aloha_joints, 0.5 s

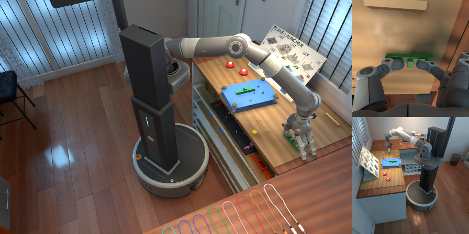R joints 70 68 -25 54 5 71 8, 164 -733 828, -2 -4 -100, -50 -86 4, 27, tips 0 -27 157, 30 122 159, 0 24 160, -30 124 157. Torso joints 756. Base. Camera -793 -794 1955, 49 44 -76, 62 -78 -5
[1.230, 1.189, -0.428, 0.935, 0.080, 1.244, 0.148, 0.18, 0.000, -0.027, 0.157, 0.030, 0.122, 0.159, 0.000, 0.024, 0.160, -0.030, 0.124, 0.157, 0.756, 0.000, 0.000, 0.000]

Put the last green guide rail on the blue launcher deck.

[1.230, 1.189, -0.428, 0.936, 0.080, 1.242, 0.149, 0.11, 0.000, -0.022, 0.157, 0.030, 0.124, 0.157, 0.000, 0.017, 0.160, -0.030, 0.124, 0.158, 0.756, 0.000, 0.000, 0.000]
